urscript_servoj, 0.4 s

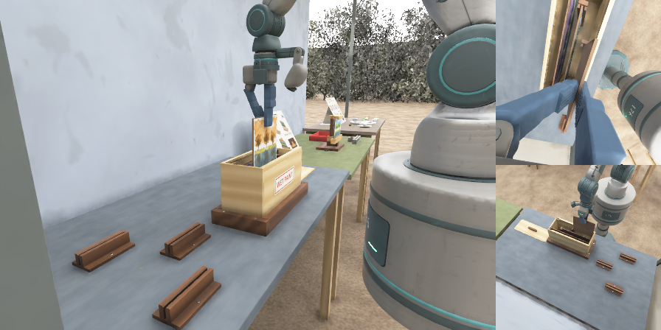R joints 30 16 121 0 43 -102, 409 -219 282, -1 0 -100, -95 31 1, 3. Torso joints 273. Base. Camera 315 571 370, 18 -95 -25, -98 -18 -1
servoj([0.5225, 0.2841, 2.1042, -0.0047, 0.7587, -1.7756])
rq_move(247)
set_torso([0.273])
set_base([0.000, 0.000, 0.0000])

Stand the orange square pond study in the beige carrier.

servoj([0.5237, 0.3917, 2.1492, -0.0055, 0.6057, -1.7750])
rq_move(255)
set_base([0.000, 0.000, -0.0001])
